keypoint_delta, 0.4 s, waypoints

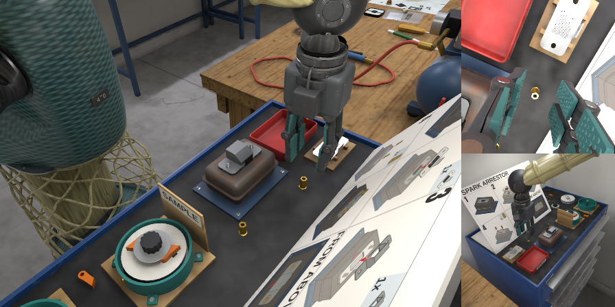R 107 368 412, 1 100 0, 84 -1 -54, 40. Camera 438, -4 67 74, 100 5 0

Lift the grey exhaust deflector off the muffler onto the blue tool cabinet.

R450464501484501465512501537
